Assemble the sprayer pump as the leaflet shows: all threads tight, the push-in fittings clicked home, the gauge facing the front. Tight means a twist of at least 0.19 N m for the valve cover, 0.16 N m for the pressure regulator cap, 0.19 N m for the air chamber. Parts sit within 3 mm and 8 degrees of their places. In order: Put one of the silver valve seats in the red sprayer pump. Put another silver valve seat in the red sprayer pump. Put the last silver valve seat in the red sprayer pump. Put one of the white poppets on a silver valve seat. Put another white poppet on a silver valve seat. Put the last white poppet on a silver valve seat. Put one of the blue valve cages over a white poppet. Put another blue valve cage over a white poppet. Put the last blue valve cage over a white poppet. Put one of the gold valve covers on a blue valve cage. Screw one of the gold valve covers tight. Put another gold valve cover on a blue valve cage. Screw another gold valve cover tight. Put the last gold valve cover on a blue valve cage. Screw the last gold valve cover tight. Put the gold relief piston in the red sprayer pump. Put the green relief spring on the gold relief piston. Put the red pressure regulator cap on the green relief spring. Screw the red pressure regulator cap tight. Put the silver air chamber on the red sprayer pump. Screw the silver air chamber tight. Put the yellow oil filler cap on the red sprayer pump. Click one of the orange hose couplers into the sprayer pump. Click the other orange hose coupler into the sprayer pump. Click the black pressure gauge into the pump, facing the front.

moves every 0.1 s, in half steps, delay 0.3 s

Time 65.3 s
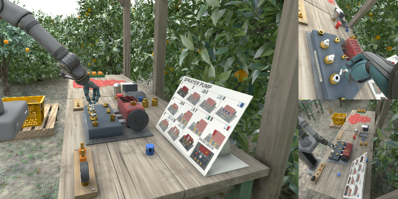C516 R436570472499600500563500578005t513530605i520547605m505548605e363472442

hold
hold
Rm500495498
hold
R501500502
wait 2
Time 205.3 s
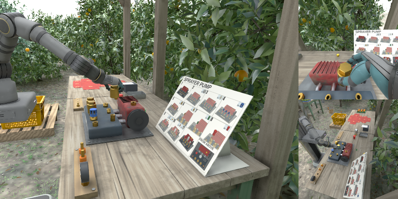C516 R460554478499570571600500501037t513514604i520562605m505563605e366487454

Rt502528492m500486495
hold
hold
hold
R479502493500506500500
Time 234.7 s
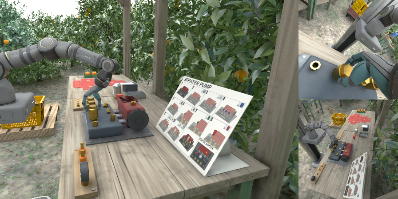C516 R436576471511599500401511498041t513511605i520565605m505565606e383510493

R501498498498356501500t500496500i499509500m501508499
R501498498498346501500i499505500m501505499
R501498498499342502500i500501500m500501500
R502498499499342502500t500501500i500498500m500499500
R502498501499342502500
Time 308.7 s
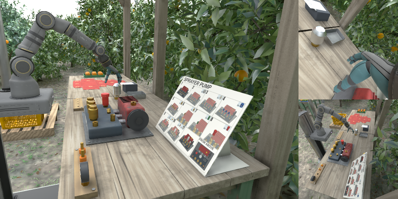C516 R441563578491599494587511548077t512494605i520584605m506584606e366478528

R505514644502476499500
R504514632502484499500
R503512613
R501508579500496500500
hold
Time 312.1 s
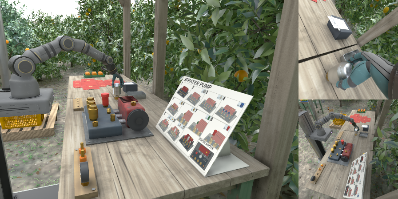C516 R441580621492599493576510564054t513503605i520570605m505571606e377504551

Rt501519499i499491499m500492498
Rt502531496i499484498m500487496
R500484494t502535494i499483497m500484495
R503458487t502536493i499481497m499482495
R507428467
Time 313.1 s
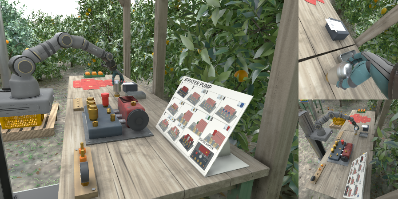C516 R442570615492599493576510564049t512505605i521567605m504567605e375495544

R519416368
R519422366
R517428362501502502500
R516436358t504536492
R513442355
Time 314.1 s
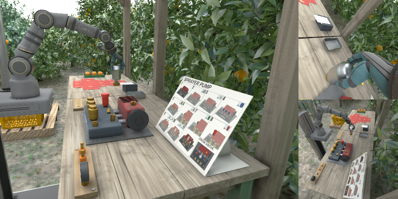C516 R449540563492600494577510563049t513505605i521568606m505567605e364474515

R502488346
R501496346
R499510347500498500500
R497524349
R497542357
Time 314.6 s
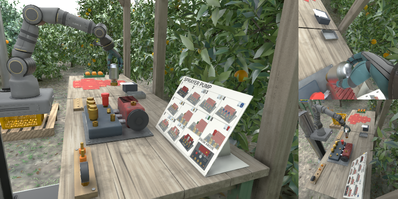C516 R451536533492600494577510563049t513505605i521568606m505567605e360472507

R496564368498498501500
R496582391
R497592422498498501500
R497582453
R498554478
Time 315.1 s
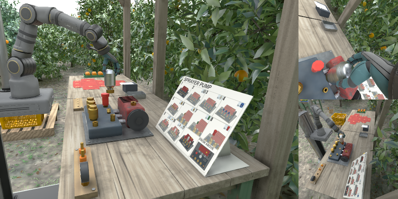C516 R450543504492600494576510564049t513505605i521568606m505567605e363473501

Ri497481496
hold
hold
hold
R502502501
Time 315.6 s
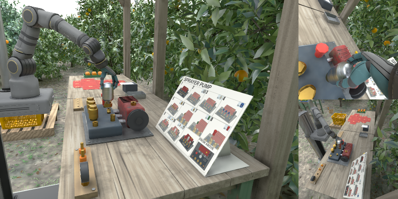C516 R450556496492599494575510565049t513505605i520568606m505567605e367475498

R505508505
R505512505
R503514503
R501516502
R500518500
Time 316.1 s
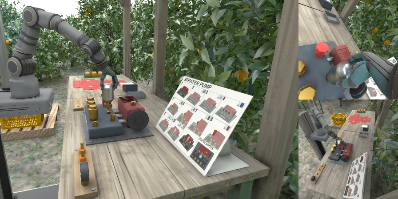C516 R450557496492599493575510565049t513505605i520568606m505567605e367476498

hold
hold
R501502502
hold
hold
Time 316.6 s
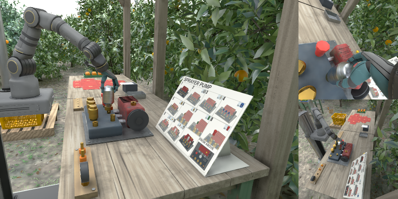C516 R450560496492600494575510565049t513505605i520567605m505567605e368476498

R498502499500530500500t502536492m500483495
R497502497498562501500
R496502495498596501500
R496502495498614501500
R496502495500622500500
R497502497500620500500
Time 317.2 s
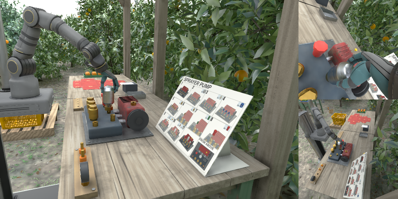C516 R450560496491599495586510550049t512505605i520568605m505567605e365474501

R498502499502620499500e498502582
R498502499500624500500
R498500499498632501500
R498500499498638499500
R498500499496642499500
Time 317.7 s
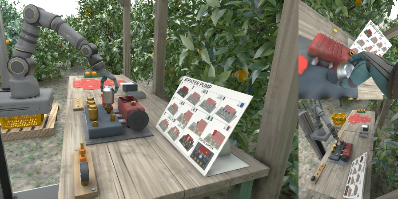C516 R450560496490599504595511472049t512506604i520568605m505568605e362473514

R496500501496644499500
R496500501498646501500
R497500503498646501500
R499500502500646500500
R499500502500644500500
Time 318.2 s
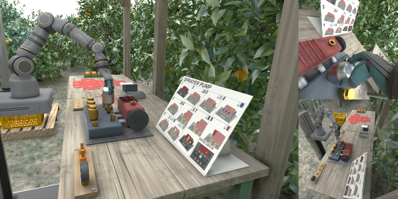C516 R449561495497599510533511406049t512506604i520568605m506568605e371483533

R499500504500644500500
R499502504502644499500t506534493m499481495
R499502504502644499500
R501502504502644499500
R501502504502630501500
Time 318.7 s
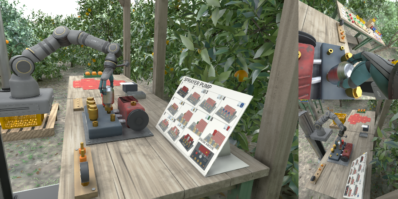C516 R449560495507599507439510421049t510506604i520568605m505568605e387499533

R502500501502592501500
hold
hold
hold
hold
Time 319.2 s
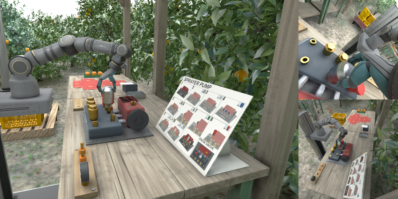C516 R449561496510599500401510493049t513506605i519568605m505568605e395507522

hold
R504502499499496498500t502523497i499487498m500488497
R504502499499492498500t500505500i500497500m500497500
R504502499500490500500t500499500i500501500m500501500
R504502499500486500500t500498500i500501500m500501500
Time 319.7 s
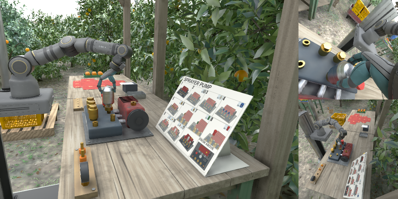C516 R449561496510600500401510498050t513506605i519568605m504568605e396507521

R503502497500468500500t500498500i500501500m500502500
R501502498499444498500t500498500i500502500m500502500
R501500498499412498500t500495500i500506500m500506500
R501498498500384500500t500495500i500510500m501509500
R501496498500364500500t500497500i500507500
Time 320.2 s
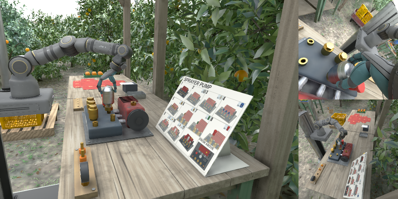C516 R449561496510599502402510482056t513503605i520572605m504571606e395506524

R501496498498354501500i500502500m501504500
R501496498498350501500t500501500
R502498499498350501500m500499500
R502498499498350501500t500501500
R502500501498350501500
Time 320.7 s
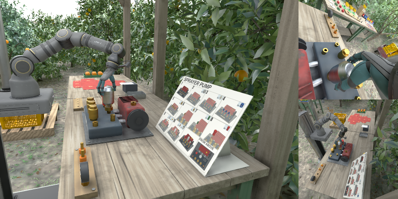C516 R449561496506599510452511413068t513499604i520579605m505580606e383495535

R503500503498350501500
R503502503498350501500
R503502503500352500500
R503500503500354500500
R502496501499362498500
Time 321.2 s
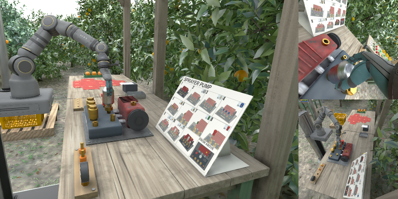C516 R449561496494599510550511414067t513500604i520579605m505579606e367479528

R504494499499370496500
R504492499501376496500
R504494499501374496500
R504494501503368497500
R505494503503360497500
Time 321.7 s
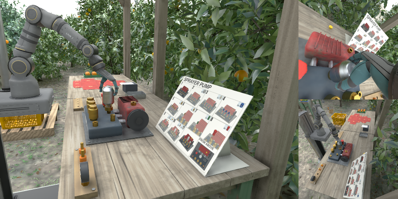C516 R449561496488599500599512491067t513500604i520579605m505579606e362472509

R505496503506354498500
R503496503506350498500
R501498502504350499500e575558458
R498498501504350499500
R498500499502350499500
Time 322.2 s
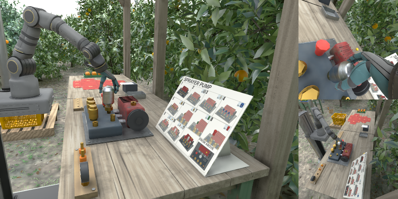C516 R449561496492599491565512575067t513500604i520579605m505579606e370477497

R497500497502352501500
R497500497501352502500
R495500497501352502500
R496500499501352502500
R498500499501352502500
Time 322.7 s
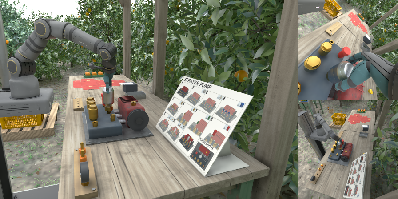C516 R449561496504599490468511594067t513500604i520579605m505579606e385491492

R499500498501366502500
R500498500501406502500
hold
R500498500500480500500
R500500500
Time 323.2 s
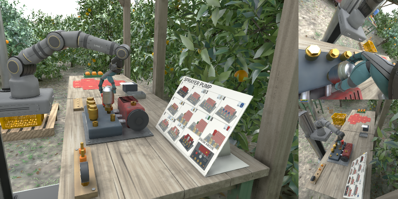C516 R449561496510599497405510530067t513500604i520579605m505579606e393501497

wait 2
Rt500504500i500497500m500497500
Rt500505500i500495500m500496500
Rt500505500m500496500
Rt500505500i500495500m500495500
Rt500505500i500495500m500495500
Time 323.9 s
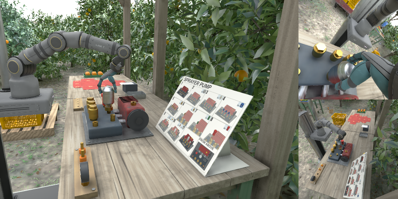C516 R449561496510599498403510521064t513501604i520577605m505578606e393501497

Rt500505500m500495500
Rt500499500i500499500m500495500
Rt500503500i500499500m500499499
Rt501517499i500492500m500493499
Rt502530495i499486499m500487497
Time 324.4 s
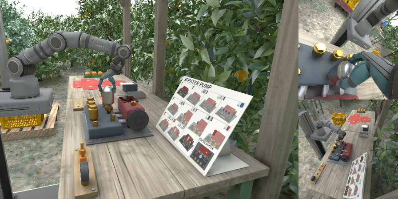C516 R449561496510599498403510521052t513506604i520571605m505571605e393501497

R500498500500508500500t502536492i499483498m500484496
R500500500498536501500m500484496
R499500502498570501500t503535491i498481497m500482495
R499500502499604498500
R501500502499628498500i498482497
R502498501500642500500
R502498501500648500500e444434487
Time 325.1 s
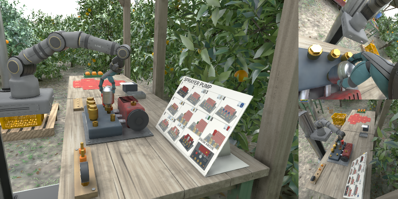C516 R449561496509599494413511549049t512508605i520570605m505570605e392500495

R502498501502650499500
R502498501502652499500
R504498499502652499500
R504498499500650500500
R504498499500650500500
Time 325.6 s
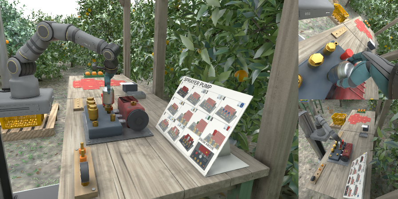C516 R449561496500599489494511599049t512507605i521569605m505570605e382487492

R501498498500650500500
R501498498500650500500
R501498496499646498500
R501498496499638498500
R499500498499628498500
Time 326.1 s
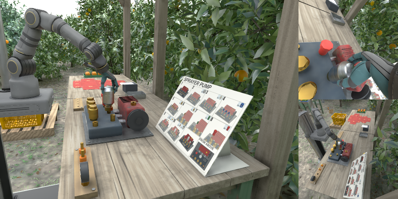C516 R450561496489599495588512547049t512508605i521570605m505570605e367475499

R499500498499624498500
R499500498499622498500
R499498498498626499500
R499498498496634501500t505535491i497481497m500482496e528532608
R499498498496642501500
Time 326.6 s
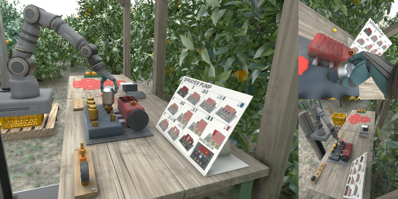C516 R449561496490599505594512469049t513508604i521570605m505570605e362473512

R499496498494646502500
R499496498494648502500
R500496500496650501500
R498496501498650501500
R498498501498650501500
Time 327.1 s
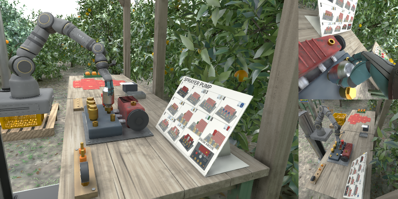C516 R449561496498599512529512405049t515508605i520570605m505570605e370481531

R498498501499650502500
R499498502501650502500t502535491m500484497
R499498502501648502500
R499498502501648502500
R499498502501630504500
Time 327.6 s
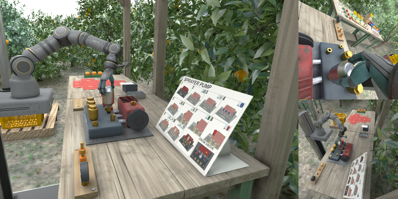C516 R449561496509599507432512427050t514508605i520570605m505570605e386498533

R499498502503590503500
hold
hold
hold
hold
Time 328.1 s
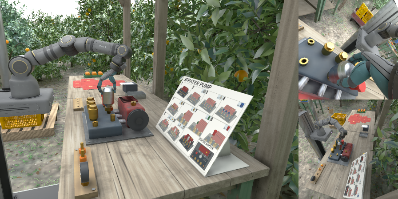C516 R449561496511599500401511496050t514508605i520570605m504570605e395507522

R498498501500500500500
R498498501500498500500t501522497i499489499m501490498
R498498501500496500500t500504500i500498500m500498500
R498498499500492500500t500499500i500501500m500501500
R499498498500488500500t500499500i500502500m500502500
R499498498500480500500t499499500i500502500m500502500
R499498498500462500500t499499500i500503500m500503500
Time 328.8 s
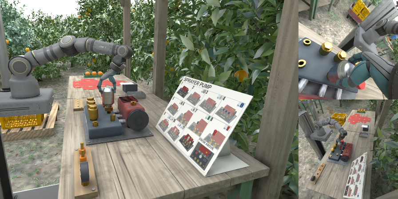C516 R449561496510599500401510497052t514506605i520571605m505570605e395507522

R499498498500436500500t499493499i500507500m500507500
R501498498499402498500t499491499i500508500m500508500
R501498498499376498500t499494500i500505500m501505500
R501498498498360501500t499499500i500501500
R501498498498354501500i500499500
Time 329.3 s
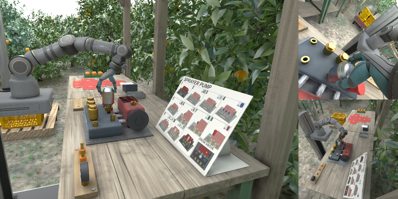C516 R449561496510599503404511473062t514502604i520576605m505576606e393504526

R501498498498350501500t500503500e417426536
R502498499498350501500
R502500499498350501500
R502500501498350501500
R502502501498350501500
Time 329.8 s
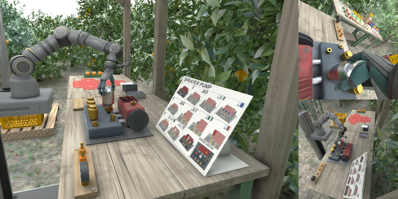C516 R449561495503599511477512403067t513500604i520579605m505579606e378490535

R503502503498350501500
R503502503500352500500
R503500503499356498500
R502496501501366498500
R504492499499374496500
